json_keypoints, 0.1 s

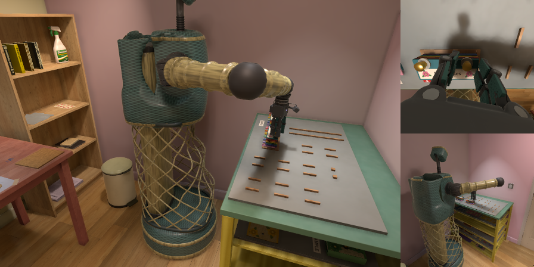R 593 -143 105, 0 0 -100, -39 -92 0, 45. Base. Camera 470 -1342 632, -20 88 -43, 97 23 0
{"arm": {"points": [592.6, -143.2, 225.0, 605.8, -113.2, 105.1, 580.4, -172.9, 104.9]}, "base": [0.0, 0.0, 0.000]}

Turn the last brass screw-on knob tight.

{"arm": {"points": [592.3, -142.8, 229.3, 605.5, -112.8, 109.4, 580.1, -172.5, 109.2]}}
